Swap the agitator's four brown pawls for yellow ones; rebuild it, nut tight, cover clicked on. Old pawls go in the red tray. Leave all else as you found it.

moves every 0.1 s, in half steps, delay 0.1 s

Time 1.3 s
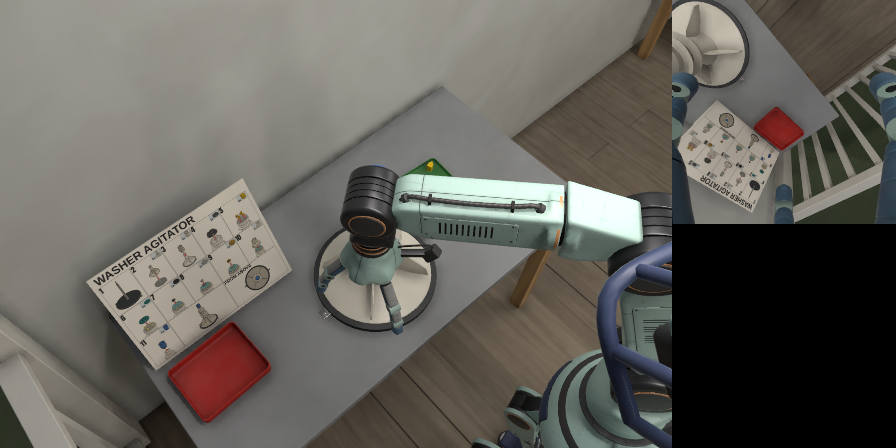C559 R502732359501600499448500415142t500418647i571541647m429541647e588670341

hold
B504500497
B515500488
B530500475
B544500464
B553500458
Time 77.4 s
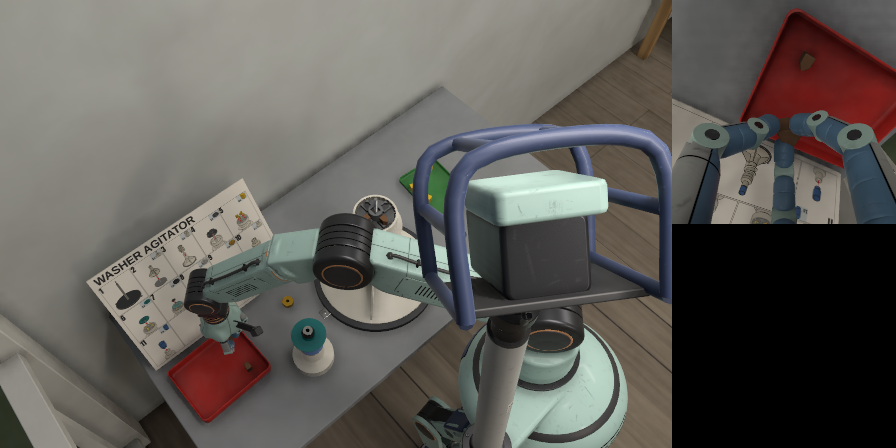C559 R421843379501600500423501436012t500487646i512507646m487508645e492729372

hold
R500502500500500502500
hold
hold
R500522500
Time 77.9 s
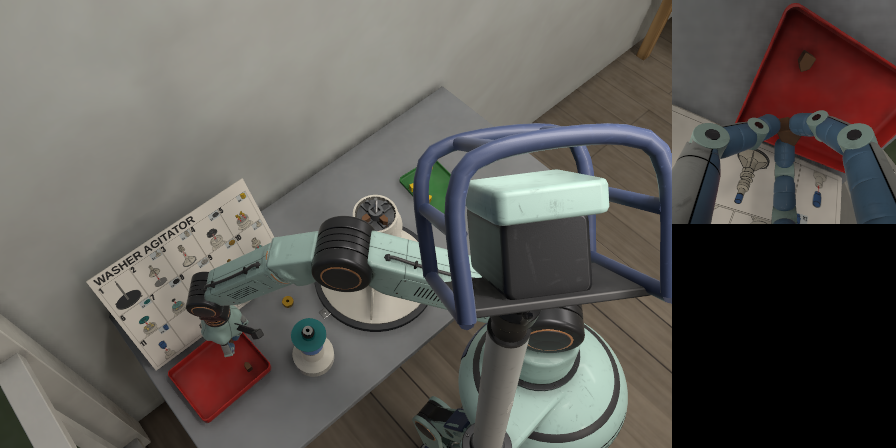C559 R421844379500600500423500436012t500488646i512507646m487508646e492730372

R500544502
R498554502
R498550502
R500542500
R500532500
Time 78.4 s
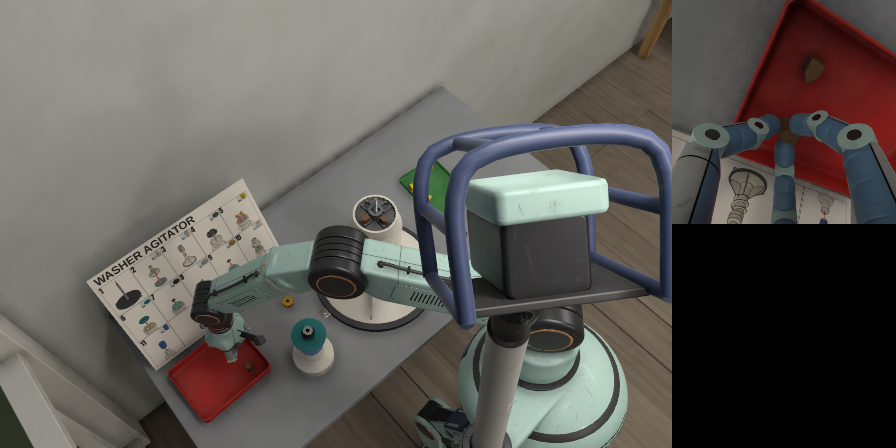C559 R421856379500600500423500436012t500488646i512507646m487508646e489739373

R500524500
R500522500t500506497i490496495m510496495
R500514500t500502499i496499498m504498498
R500506500t500499500i501500500m499501500
R500502500t500497500i502501500m497502500
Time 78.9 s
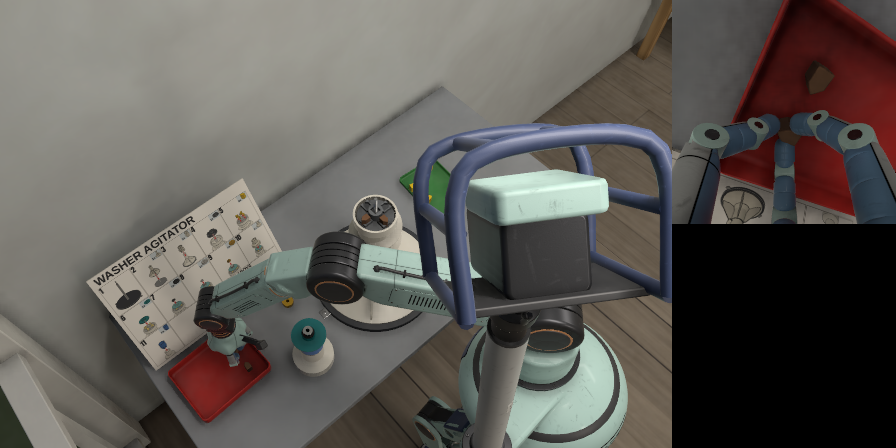C559 R421861379500600500423500436015t500486646i514508646m486509646e488743373

Rt500495500i504502500m496502500
hold
Rt500496500
R500496500t500497500
R500478500i501501500
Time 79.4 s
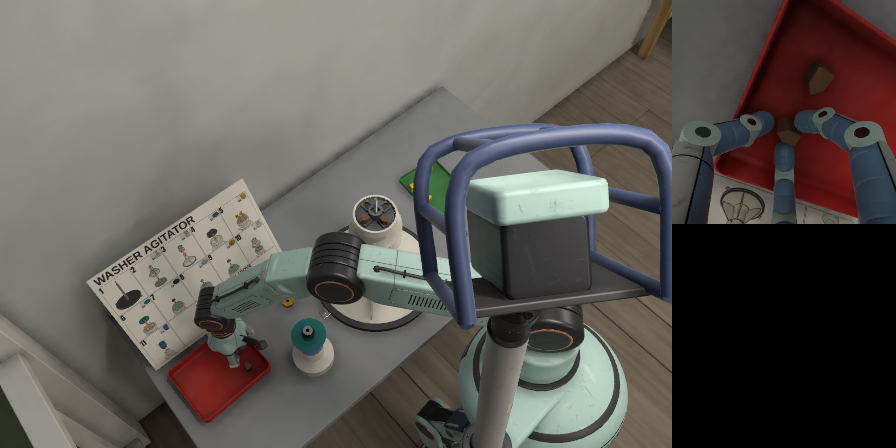C559 R421861379500600500423500436023t500481646i517509646m483511646e488743373

R505454503
R523430515500496500500
R543416528500492500500t500499501
R560410536500488498500m499500501
R569410540500486498500
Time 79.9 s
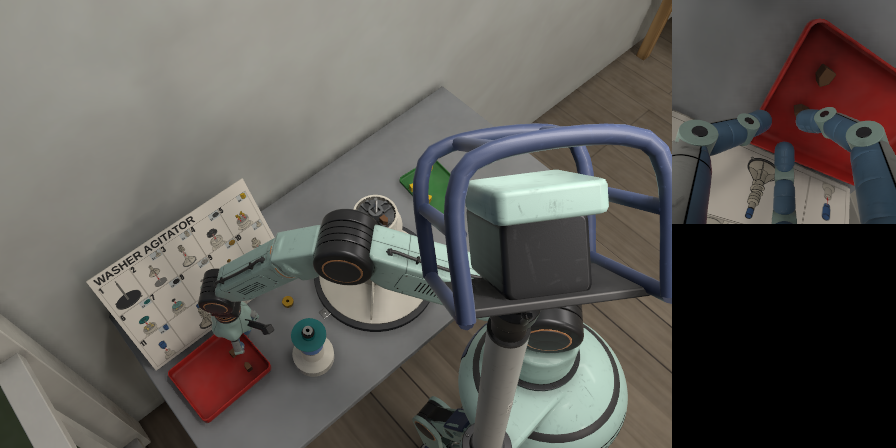C559 R431840386499600500427500431026t500479647i518510646m482511647e495722376

R572410544500488498500
R572410544498488498500
R574410545498486498500
R572410544500486498500
R572408544500486498500
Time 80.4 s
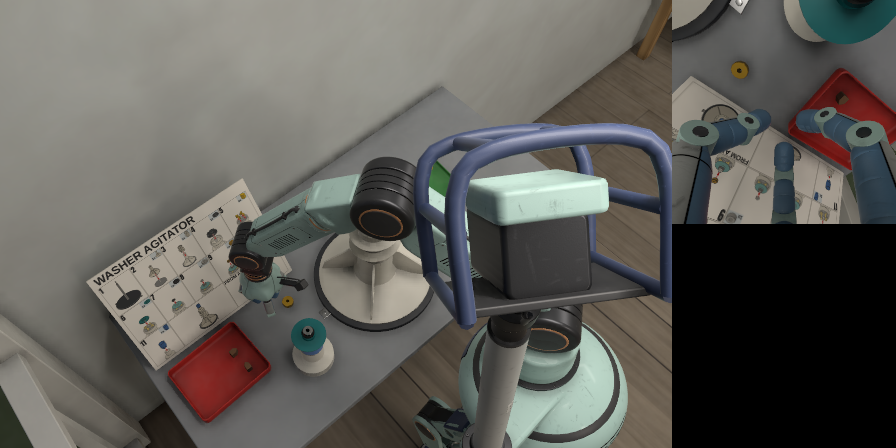C559 R449817397499600500436499424026t500479647i518510646m482511647e514696381

R572410544501486496500
R574408545501486496500
R574410545500488498500
R572410544500488498500
R572410546500486498500
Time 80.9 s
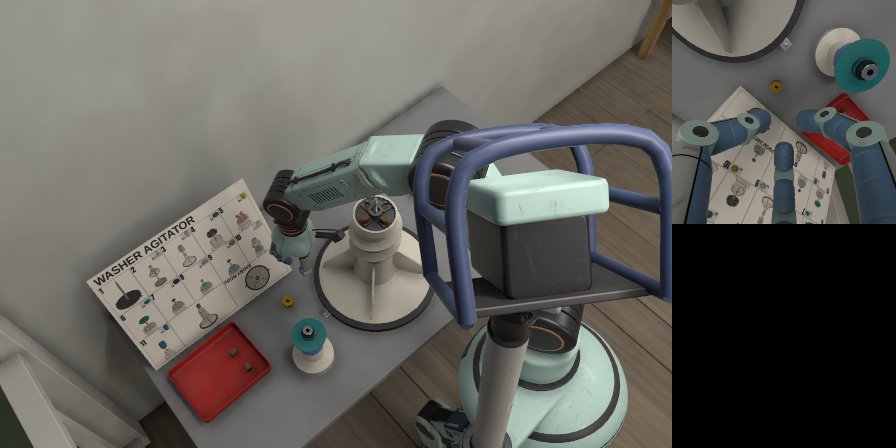C559 R468792409499600500445500416026t500479647i518510646m482511647e536679381

R572410544500486498500
R574410545500486498500
R580414544501486496500
R585424541501486496500
R599448536500486498500
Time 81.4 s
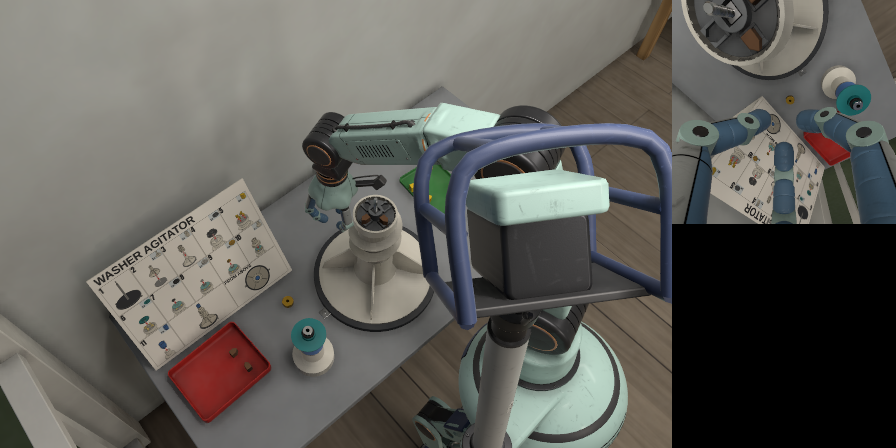C559 R493767421499600500458500409026t500479647i518510646m481511647e557669376

R608476530498486498500
R594514520498490498500
R573550514501492496500
R539574509
R512582503
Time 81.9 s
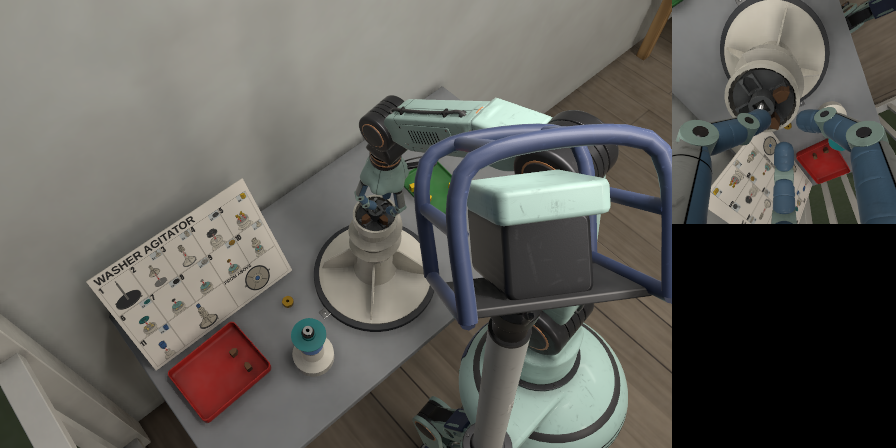C559 R512775425500600500465500406026t500479647i518510646m482511647e565667373

R502574502
R500556500t500501499m502499499
R500530498t500505498i496497498m506497497
R500510500t500505500i497498500m505497500
Ri497498501
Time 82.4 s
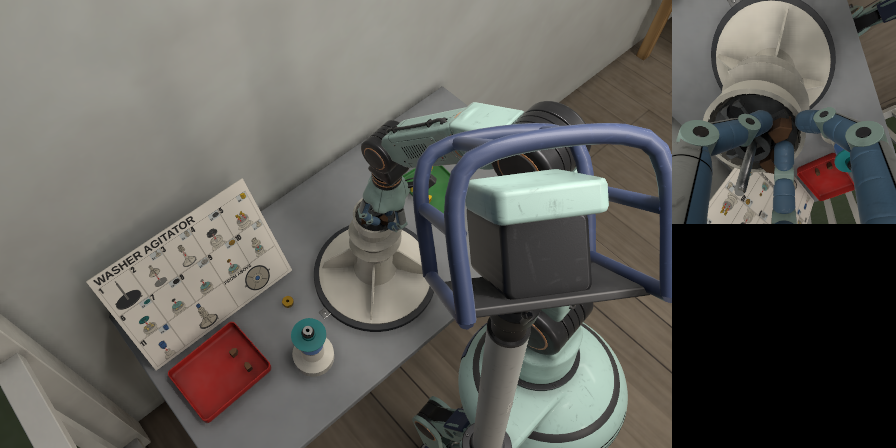C559 R512787426501600500465500406019t500483646i515509645m486509645e560669378

Rt500503501i498499501m502499501
R500502500t500501500i500501500m501500500
Rt500504498i495498497m505497497
R500500500t500507496i491495495m510493494
Ri492495496m509494495
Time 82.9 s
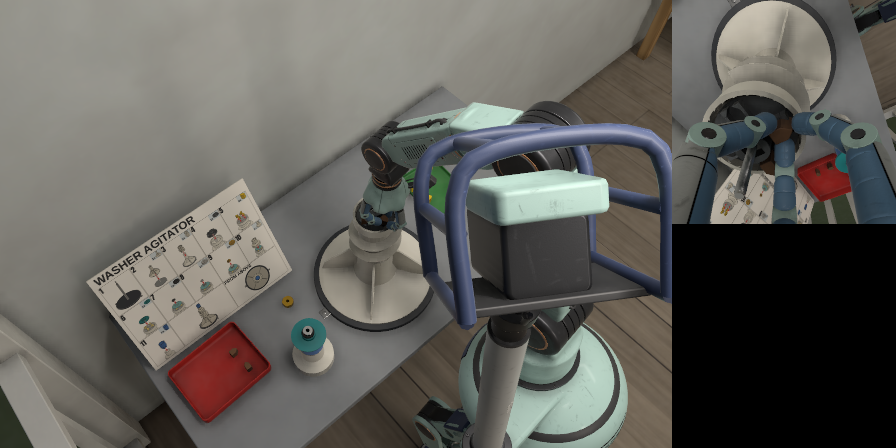C559 R512788426501600500465500406014t500485646i513508645m487508646e560669378

Rt500507497m509494495
Rm508494496
hold
Rt500506497
R500496500
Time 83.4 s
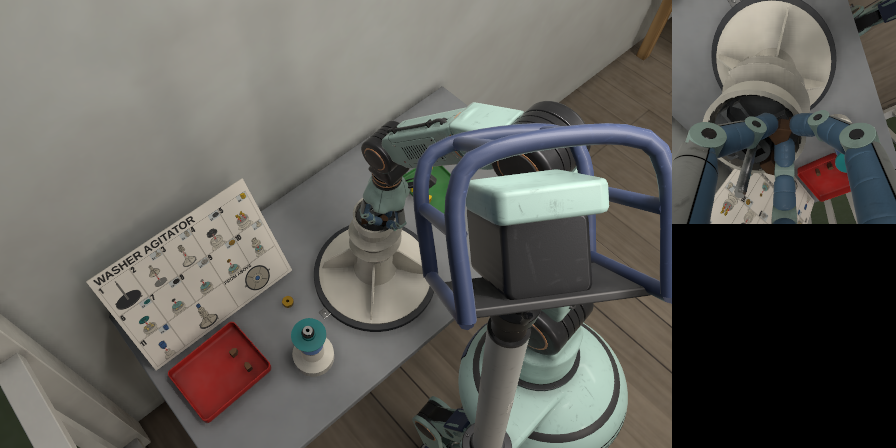C559 R512788426501600500465500406013t500485646i512507645m488508646e560669378

R500478500
R500454500
R495428495
R486418489
R455456470t500508497i492496497m509493495
